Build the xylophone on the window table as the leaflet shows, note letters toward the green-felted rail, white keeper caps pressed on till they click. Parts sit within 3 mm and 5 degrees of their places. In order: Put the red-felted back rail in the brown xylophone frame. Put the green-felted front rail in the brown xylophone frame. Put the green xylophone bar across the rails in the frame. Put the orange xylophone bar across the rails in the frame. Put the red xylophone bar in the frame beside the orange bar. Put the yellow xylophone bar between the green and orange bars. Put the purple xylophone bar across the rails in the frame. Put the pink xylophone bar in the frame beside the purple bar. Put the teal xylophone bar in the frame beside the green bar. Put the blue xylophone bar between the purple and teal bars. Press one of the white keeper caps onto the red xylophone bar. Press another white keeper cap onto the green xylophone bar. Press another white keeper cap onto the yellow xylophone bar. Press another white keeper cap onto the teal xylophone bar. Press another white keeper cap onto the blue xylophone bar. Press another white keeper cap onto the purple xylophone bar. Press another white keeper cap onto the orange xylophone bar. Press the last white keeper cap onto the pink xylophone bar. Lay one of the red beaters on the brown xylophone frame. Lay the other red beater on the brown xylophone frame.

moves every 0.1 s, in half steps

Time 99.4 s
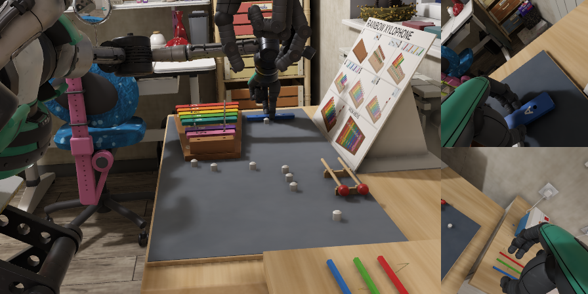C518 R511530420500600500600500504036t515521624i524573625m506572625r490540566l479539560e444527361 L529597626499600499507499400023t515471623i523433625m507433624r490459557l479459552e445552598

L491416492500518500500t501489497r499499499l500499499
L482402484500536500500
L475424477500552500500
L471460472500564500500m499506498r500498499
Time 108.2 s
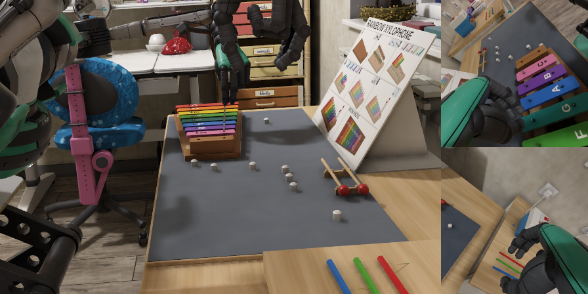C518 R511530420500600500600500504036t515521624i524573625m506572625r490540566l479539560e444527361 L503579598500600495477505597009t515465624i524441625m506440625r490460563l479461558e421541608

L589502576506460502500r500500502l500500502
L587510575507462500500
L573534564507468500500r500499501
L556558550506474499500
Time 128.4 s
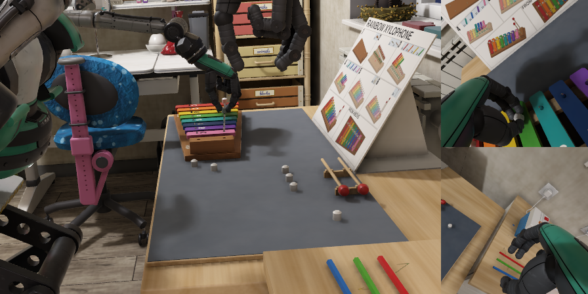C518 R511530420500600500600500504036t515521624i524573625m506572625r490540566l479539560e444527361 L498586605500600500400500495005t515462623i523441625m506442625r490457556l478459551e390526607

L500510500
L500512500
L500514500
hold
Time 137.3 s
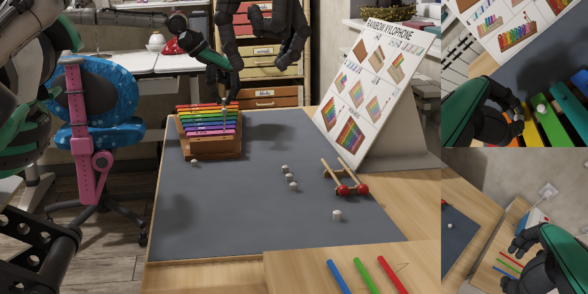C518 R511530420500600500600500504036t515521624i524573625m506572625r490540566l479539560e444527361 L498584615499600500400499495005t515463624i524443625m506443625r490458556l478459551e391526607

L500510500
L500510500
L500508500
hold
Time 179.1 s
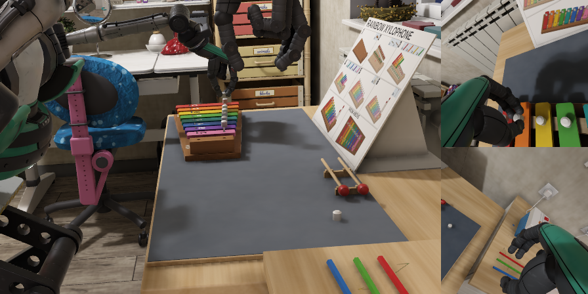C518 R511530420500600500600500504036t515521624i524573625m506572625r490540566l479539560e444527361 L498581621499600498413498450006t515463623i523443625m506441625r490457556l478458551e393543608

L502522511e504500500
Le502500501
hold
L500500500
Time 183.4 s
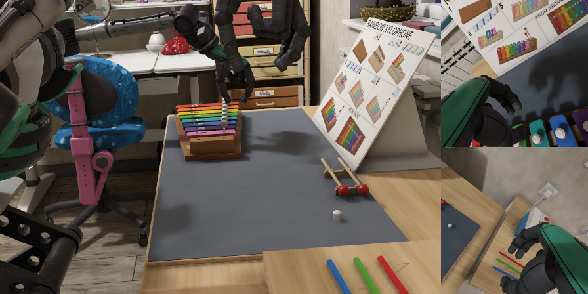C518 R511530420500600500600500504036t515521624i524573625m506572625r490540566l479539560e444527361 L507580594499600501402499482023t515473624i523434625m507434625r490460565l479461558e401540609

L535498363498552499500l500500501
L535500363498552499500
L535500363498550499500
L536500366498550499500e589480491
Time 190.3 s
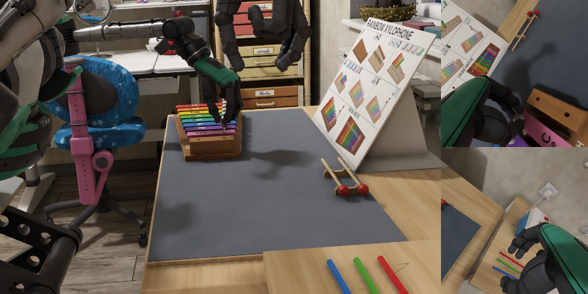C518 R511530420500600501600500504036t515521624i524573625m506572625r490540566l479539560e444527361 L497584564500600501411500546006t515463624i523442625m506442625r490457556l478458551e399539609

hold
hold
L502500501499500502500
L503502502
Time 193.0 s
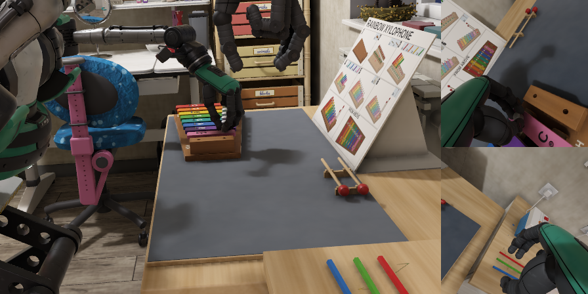C518 R510530419500600501600500504036t515521624i524573625m506572625r490540566l479539560e444527361 L497588565500600499412500547004t516461623i524443625m506442625r490457556l478458551e400539609

L500496500t500494498i499503499m500503498
Lt500501500i500500499m500500499
Lt500501500i500499500m500499500
Lt500501500i500498500m500498500
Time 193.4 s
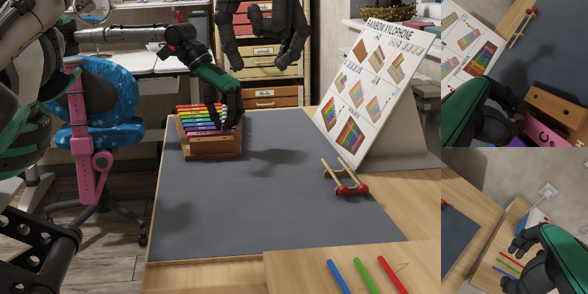C518 R511529419500600501600500504036t515521624i524573625m506572625r490540566l479539560e444527361 L497587565499600499412500547007t515463624i524441625m506441625r490457556l478458551e400539609

Lt500502500i500498500m500498500
Lt500504500i500496500m500496500
Lm500496500
Lt500503500i500498500m500498500r500501502l500501501
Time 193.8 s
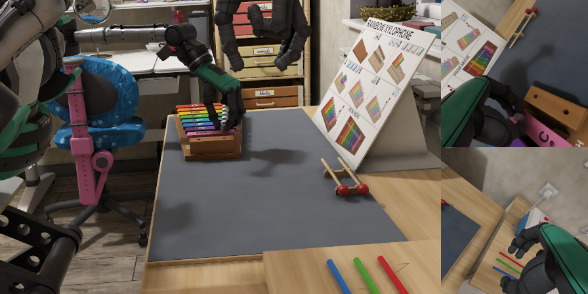C518 R511530420500600500600500504036t515521624i524573625m506572625r490540566l479539560e444527361 L497587565499600499412500547013t515466624i524438625m506437625r490457556l478458551e400539609

Lt500503500r500501504l501503503
Lr500503505l501502505
Lt500502501i500499501r500501506l500501503
Ll500500502
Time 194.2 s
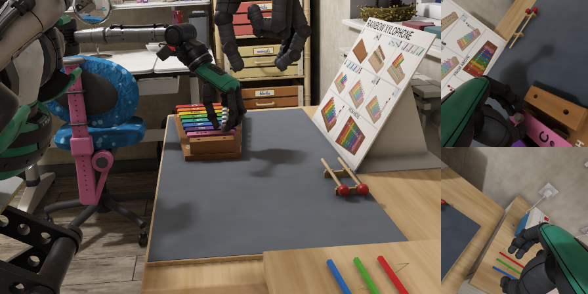C518 R511530420500600500600500504036t515521624i524573625m506572625r490540566l479539560e444527361 L497587565499600499412500547018t515470624i524436625m506436625r490460562l479461556e400539609

L500502500r500499503l500500502
Lr500500502
Lr500500502l501500502
hold
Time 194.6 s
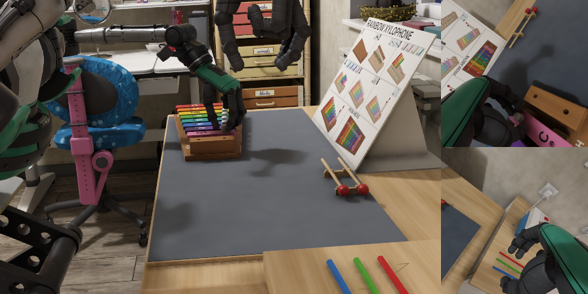C518 R511530420500600500600500504036t515521624i524573625m506572625r490540566l479539560e444527361 L498587565499600499412500547019t515470625i524436626m506436625r490460565l478461558e400539609

Ll500500502
L500496500
L501494498501498498500t500496500i500504500m500502501l500500501
Lt500494500i500506500m500504501
Lt500494500i499506500m500505500
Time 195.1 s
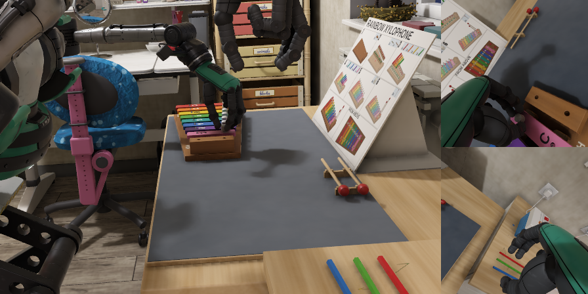C518 R511530420500600500600500504036t515521624i524573625m506572625r490540566l479539560e444527361 L498587565500600500411500546011t515466625i524440626m506439626r490460566l478461560e400539609

Lt500494500i499506500m500506500
Lt500494500i500506500m500506500
Lt500497499i500503499m500501499
Lt501492497i499504498m500503498r500500499l500500499
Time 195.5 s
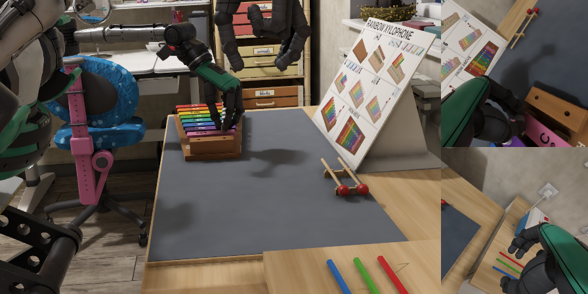C518 R511530420500600501600500504036t515521624i524573625m506572625r490540566l479539560e444527361 L498587565500600500411500546007t515465625i524444626m506442626r490460566l478461560e400539609

Lt501487495i498505498m500505497r500500497l501500497
Lt501486495i498506498m500506497
Lr500500497l501499497
Li499507497r500500497
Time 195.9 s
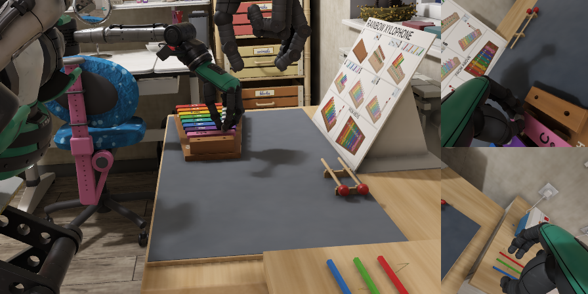C518 R511530420500600500600500504036t515521624i524573625m506572625r490540566l479539560e444527361 L498587565500600500411500546005t515463624i524443626m507442625r490460562l479460556e400539609

Lr500500497l500500498
Lr500500497l500500498
Lt501485494i498508497m499507496l500499498
L498506499t503476490i497512495m499511494r500499497l500499498
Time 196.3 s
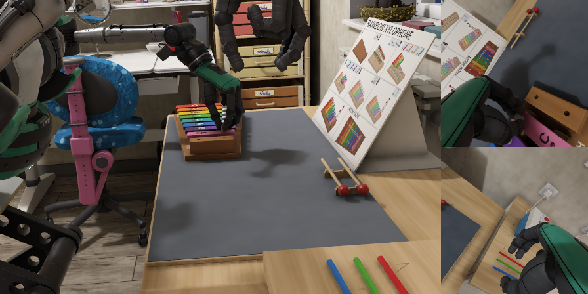C518 R511530420500600500600500504036t515521624i524573625m506572625r490540566l479539560e444527361 L498587565500600500411500546004t515462624i524444625m506442625r490460559l479460553e400539609

L498512499t503474489i497513495m499512494l500499498
L500516500
L500516500r500499498l500499499
Li497512495l500499499
L500514500
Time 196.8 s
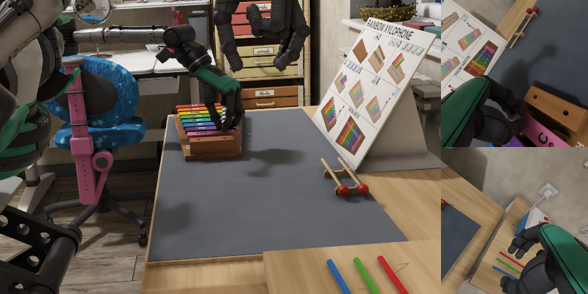C518 R510530419500600501600500504036t515521624i524573625m506572625r490540566l479539560e444527361 L498588564501600500411501546003t515462624i524445625m506442624r490458556l478458551e400539609

L499516502m499512495r499499499
hold
L499514502
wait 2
L502502501t501487496i499506498m500506498
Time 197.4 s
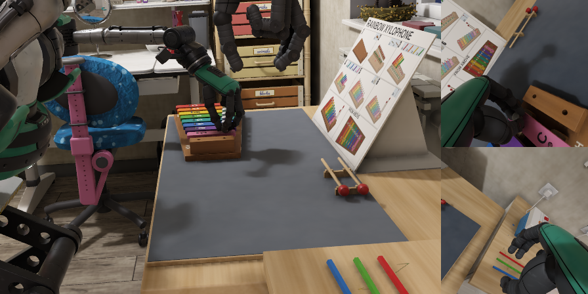C518 R510530419500600501600500504036t515521624i524573625m506572625r490540566l479539560e444527361 L497588564501600500411501546002t515461624i524446625m505442624r490457556l478458551e399539609

Lt500501500i500501500m500501500
L502500501i500499500m500499500
L499496502t500501500i499498500m500498500
Lt500501500i500497500m500497500
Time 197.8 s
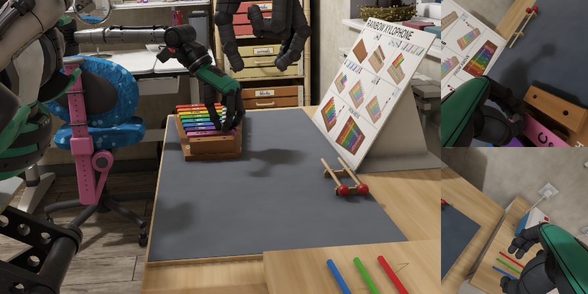C518 R511530419500600501600500504036t515521624i524573625m506572625r490540566l479539560e444527361 L498588564500600500411500546007t515464624i524444625m505441625r490457556l478458551e400539609

L500496500t500502500i500497500m500497500
Lt500506500i500493500m501493500r500500503l500501503
Lt500506500i500492500m501495500r500501503
Li500495500m501498500r500502507l501502505
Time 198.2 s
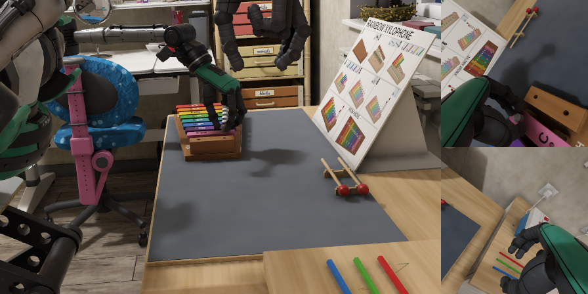C518 R511530420500600501600500504036t515521624i524573625m506572625r490540566l479539560e444527361 L498587565500600500411500546019t515469624i524436625m505435625r490458558l478459553e400539609

R500498500 L500498500i500499500r500501504l500501503
R497486501e505500503 L498486499r500500504l500500503e500478500
R496466500501500498500e510492506 L497468501501500498500r500500502l500500502e497450501
R493448500e506476509 L497448501r500500502e496426500
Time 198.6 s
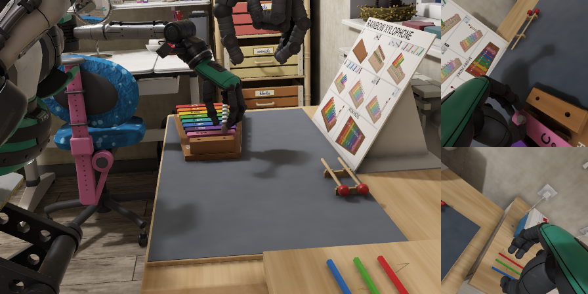C518 R511528420500600500600500504036t515521624i524573625m506572625r490540566l479539560e445527362 L498585564500600500411500546021t515471624i524435625m506435625r490459563l478460557e399535609

R494444498e504468512 L496444500r500500502l501500501e498422499
R497442501e509466515 L498440499l501500501e500426500
R502446501e510470518 L501444498e500436500
R504452500e508472517 L502452501r500501501e503444499
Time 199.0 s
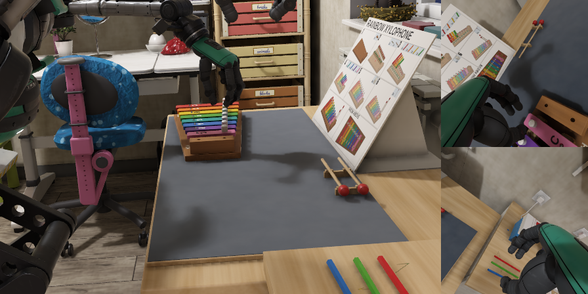C518 R509514420501600501600499504036t515521624i524573625m506572625r490540566l479539560e447520365 L497572565501600500411501546021t515471624i524435625m506435625r490459565l479460559e399520609

R504464500e502474516 L502464501l500501501e503450499
R504482500e500486512 L500482500499500502500e503460499
R503500499499500502500e503504509 L501498498e504480500
L500506500
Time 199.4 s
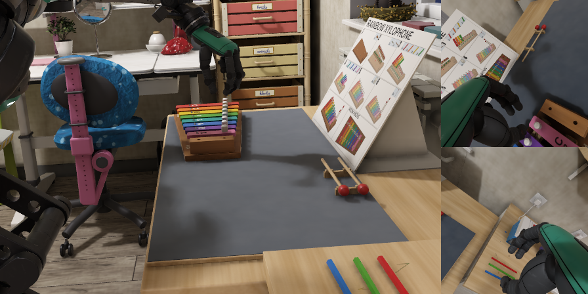C518 R510509420501600500600499504036t515521624i524573625m506572625r490540566l479539560e447517367 L497567565500600500411500546021t515471624i524435625m506435625r490460566l478461559e400512609

hold
hold
hold
L513498480500496500500t500499500m500499500
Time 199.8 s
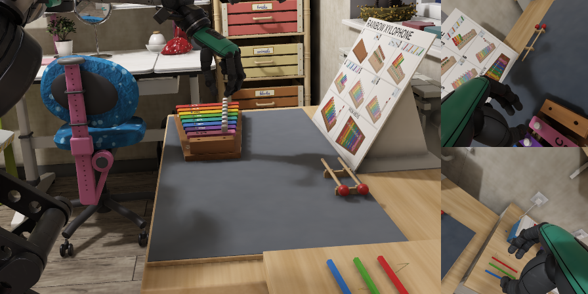C518 R511510420500600500600500504036t515521624i524573625m506572625r490540566l479539560e448518368 L498568565500600500411500546021t515471624i524435625m506435625r490460566l478461559e400512609

R500498500 L533502457500490500500t501494499i499502500m500501500r500500499l501500499
L557510430500484500500t500499500i500501500r500499500l501500500
L573518412500478500500t500497499i500501500
L581524400500476500500t500502500
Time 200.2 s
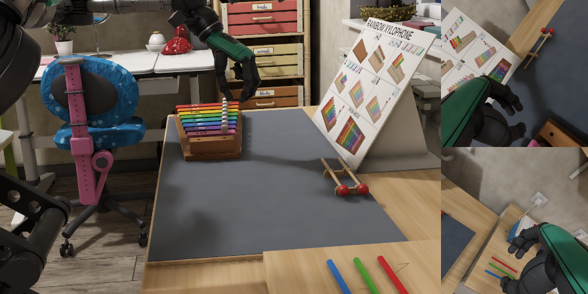C518 R511510420500600500600500504036t515521624i524573625m506572625r490540566l479539560e448518368 L508570552499600500407499537017t515468624i524437625m506436625r490459566l479461559e414523607

L582528398501476498500
L579530399501476498500m500501501
L579528399501476498500
L579528399501476498500r500501500
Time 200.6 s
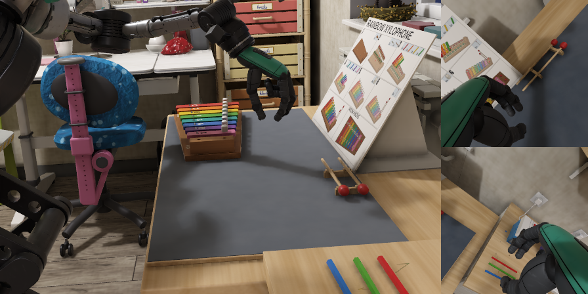C518 R511510420500600500600500504036t515521624i524573625m506572625r490540566l479539560e448518368 L524576532498600500402499521018t515469624i524437625m506436626r490459566l479461559e437538593

L582522398501476498500
L583514396501474498500e591516392
L580510397501474498500e584502388
L572528411502478497500
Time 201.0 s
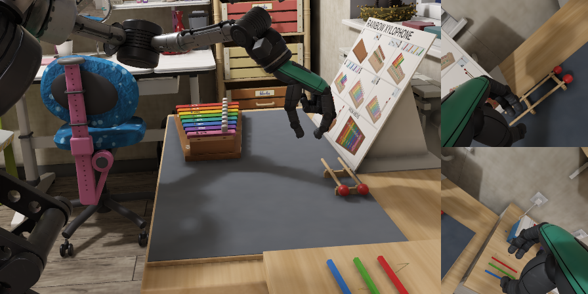C518 R511510420500600500600500504036t515521624i524573625m506572625r490540566l479539560e448518368 L540580512498600500400498503018t515470624i524437625m506437626r490460566l479461559e456542571

L556550427501484498500
L534554458501490498500
L514544483
L503526499
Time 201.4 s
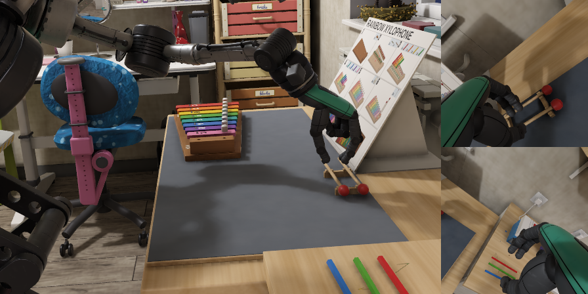C518 R511510419500600500600500504036t515521624i524573625m506572625r490540566l479539560e448518368 L548590501498600500400498495018t515470624i524437625m506437626r490460566l479461559e461544558

hold
hold
hold
L501518503
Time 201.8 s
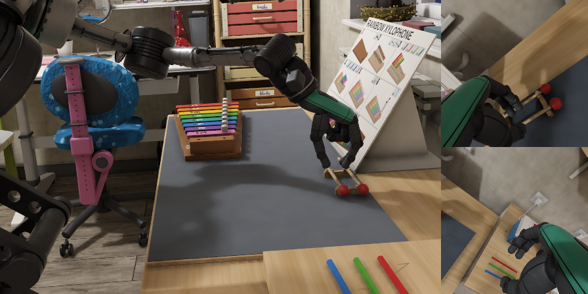C518 R511510419500600500600500504036t515521624i524573625m506572625r490540566l479539560e448518368 L549591501499600500400499495018t515470624i524437625m506437626r490460566l479461559e461545558

L501534503t500498500i500502500m500502499
L501538503i500501500
L500526500t500495499i500502499m500503499r500500497l500500498
L500512500t500501500i500501500m501500500r500499500l500500501
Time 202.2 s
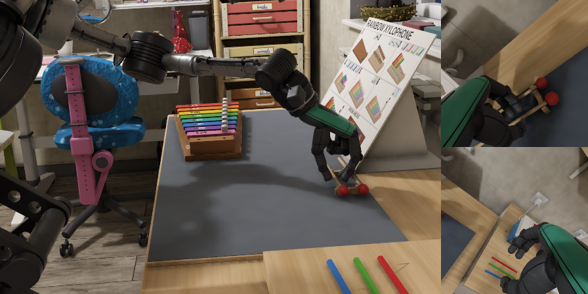C518 R511510420500600500600500504036t515521624i524573625m506572625r490540566l479539560e448518368 L549598502499600500400499495012t515466624i524439625m506439625r490460565l479461558e460547557

Lt500497500i500502500m500501500r500499499l500500499
Lt500497500m500501500r500499498l500499498
Li500502499r500500497l501500497
L500500500t500497499i500502499m500502499r500500497l501500498
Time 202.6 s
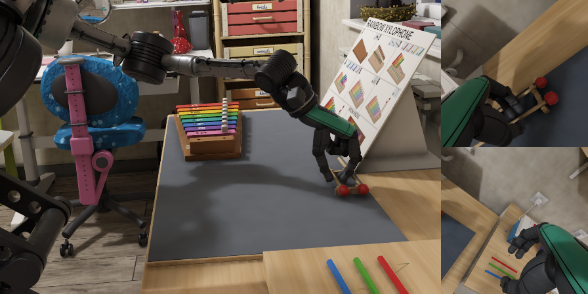C518 R511510420500600500600500504036t515521624i524573625m506572625r490540566l479539560e448518368 L549598502499600500400499495009t515464624i524441625m506440625r490459563l479460557e460547557

L500500500i500502500m500502500r500500497l500500498
Lt500498499
Lm500501500r500499498l500499498
Lt500498500r500499498
Li500501500
Lm500501500
Lt500497499
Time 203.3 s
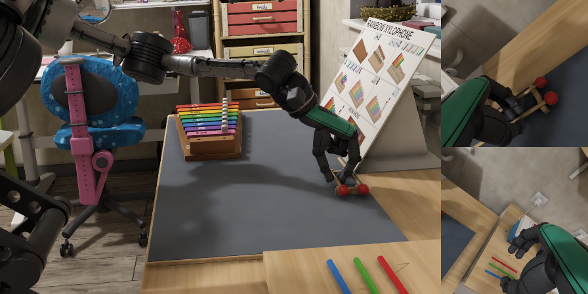C518 R511510420500600500600500504036t515521624i524573625m506572625r490540566l479539560e448518368 L549598502499600500400499495005t515463623i524443625m506443624r490459559l479460554e460547557

Li500501500m500501500
Lt500497499m500501500
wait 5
Lt501493498i499502499m500502499r500499499l500499499
Li499503499r500499498l500499498
Lt501493498m500502499
Lr499499498
Lt500493498m500502499l500500499
hold
hold
Lt500494499i500501500m500501500
Lt500495499
hold
Lt500496499r500500501l501500501
Lm500501500
hold
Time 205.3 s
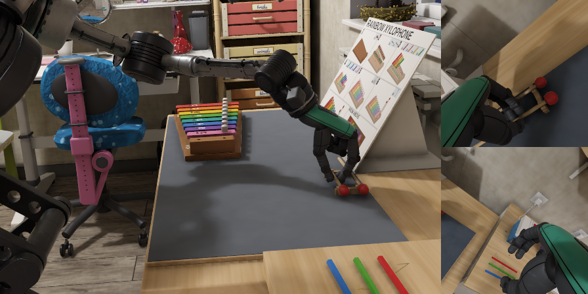C518 R511510420500600500600500504036t515521624i524573625m506572625r490540566l479539560e448518368 L549598502499600500400499495003t515463624i523445625m506445625r490457557l479459552e460547557

Lt500497499i500501500
Lt500499500i500500499m500500499
Lt500501500i500499500m500499500
Lt500501500i500498500m500498500
Lt500502499i500498500m500498500
Lt500502500i500497500m500497500
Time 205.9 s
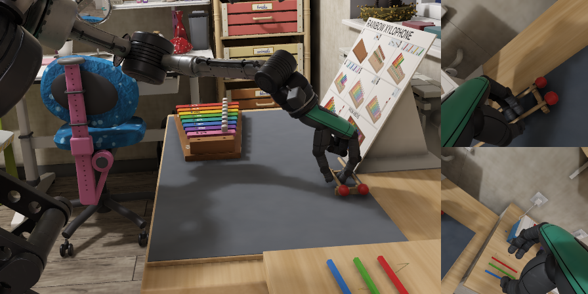C518 R511510420500600500600500504036t515521624i524573625m506572625r490540566l479539560e448518368 L549598502499600500400499495007t515465624i523443625m506443624r490457557l479459552e460547557

Lm500498500
Lr500501501l500501501
Lm500499500r500502503
Ll500501502
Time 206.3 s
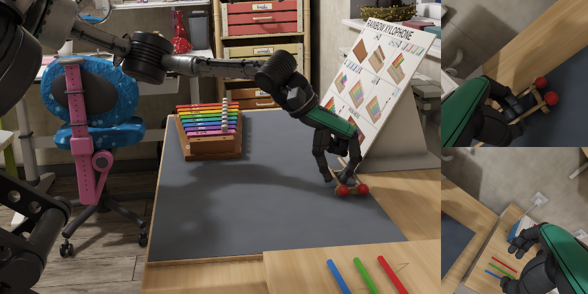C518 R511510420500600500600500504036t515521624i524573625m506572625r490540566l479539560e448518368 L549598502499600500400499495010t515466624i523441625m506441624r490459559l478460553e460547557

hold
Lm500499501r500500501l500500502
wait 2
Ll501500500
L500502500t500497500i500501501m500502501r500501505l501501504
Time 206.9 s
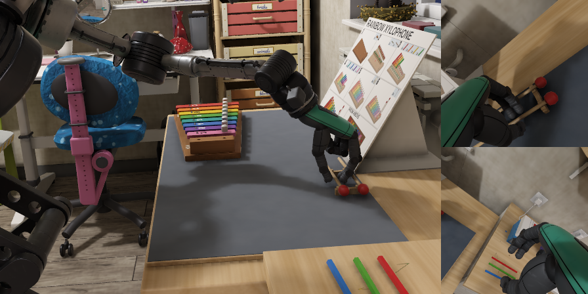C518 R511510420500600500600500504036t515521624i524573625m506572625r490540566l479539560e448518368 L549598502499600500400499495011t515466624i523441625m506441625r490459561l478460555e460547557

Lt500495500i500503500m500504500
Lt500495500i500504500m500505500
Lt501500500i500505500m500505500
Lt500501500i500504500m500505500
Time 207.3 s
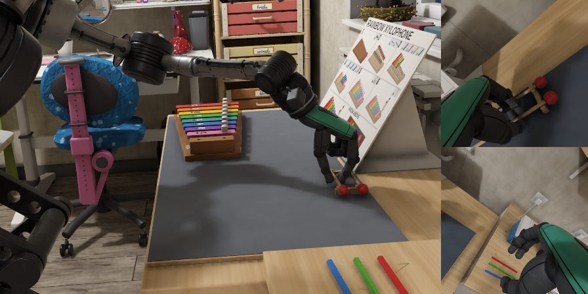C518 R511510420500600500600500504036t515521624i524573625m506572625r490540566l479539560e448518368 L549598502499600500400499495004t515464625i524445626m506446626r490460566l479461559e460548556

Li500505500m500500499
Lt500494498i500501499m500501499
Lt501490498m500502499r500499498l500500498
Lt501492498r500500497
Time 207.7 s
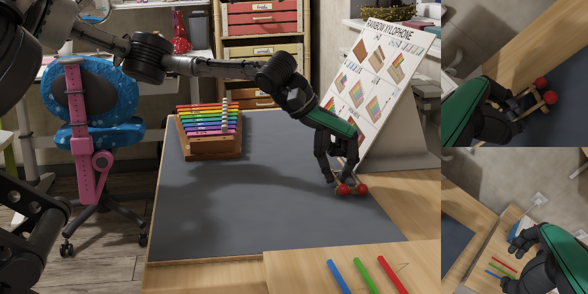C518 R511510420500600500600500504036t515521624i524573625m506572625r490540566l479539560e448518368 L549598502499600500400499495002t515463624i524445625m507446626r490459565l478461558e460548556

Li499502499m499504498r500500497l501500497
Lr500500497
Lr500500497l501499498
Ll500499498
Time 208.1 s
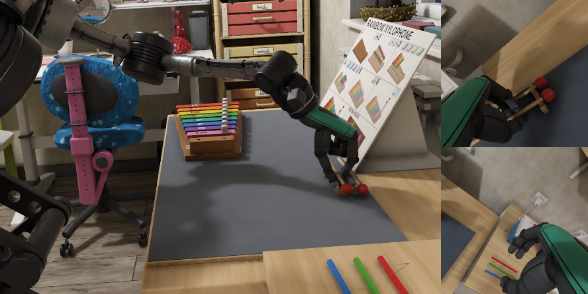C518 R511510420500600500600500504036t515521624i524573625m506572625r490540566l479539560e448518368 L549598502499600500400499495000t516459623i523447625m506449624r490460561l479460555e460548556

Lm500501500r500499498
Lt499502501i501500501m501499501r500500505l500501505
Lt499499501i501502501m501501501
Li500503501r500500505
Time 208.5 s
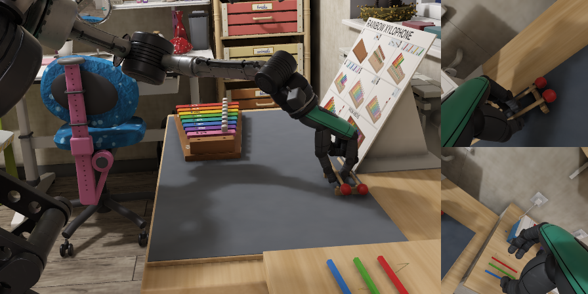C518 R511510420500600500600500504036t515521624i524573625m506572625r490540566l479539560e448518368 L549598502499600500400499495000t515459624i524447626m507449625r490460565l479461559e460548556

Li499502500m500501500
Lt500493497i499505498m499504498r500500499l500500499
Lt501489496i499506497m499506497r500500497l501500497
hold
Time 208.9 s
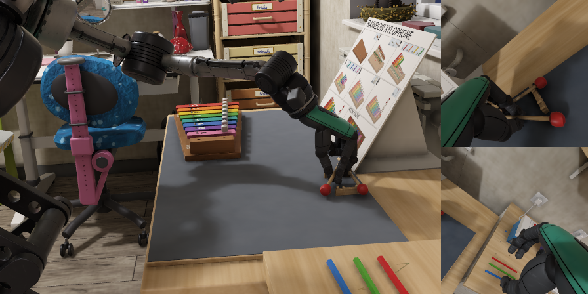C518 R511510420500600500600500504036t515521624i524573625m506572625r490540566l479539560e448518368 L549598502499600500400499495000t514459624i523452625m506451624r490460564l479461558e460548556

Lm500504499r500500497l501499497
Lt501490497i499502499m500503499r500500497
Lt501491497i499501499l500500498
Lr500500497l500500498
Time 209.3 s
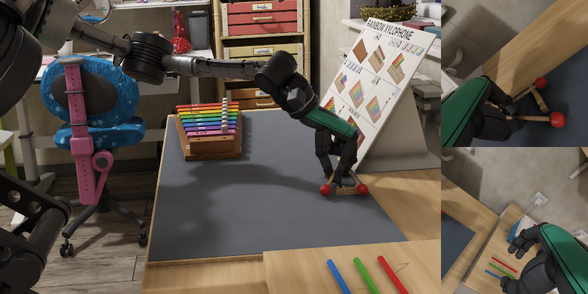C518 R511510420500600500600500504036t515521624i524573625m506572625r490540566l479539560e448518368 L549598502499600500400499495000t514460624i523452625m506451625r490460561l479460555e460548556

Lt501491498l500500498
Lr500499498l500499498
Lt501491498
Lr500498499
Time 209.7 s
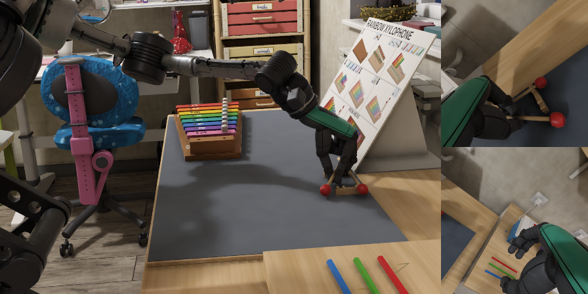C518 R511510420500600500600500504036t515521624i524573625m506572625r490540566l479539560e448518368 L549598502499600500400499495000t514460625i523451625m506451625r490459558l479459553e460548556

hold
Lt501492497
Ll500500501
hold
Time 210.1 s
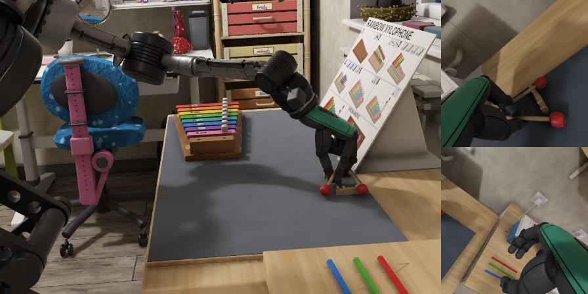C518 R511510420500600500600500504036t515521624i524573625m506572625r490540566l479539560e448518368 L549598502499600500400499495000t514460625i523452625m506451625r490458558l478459553e460548556

Lr500500501
hold
Lt501494498i501500500m500502499
Lt500498500i500501500m500501500r500500499
Lt500501500i500499500m500499500
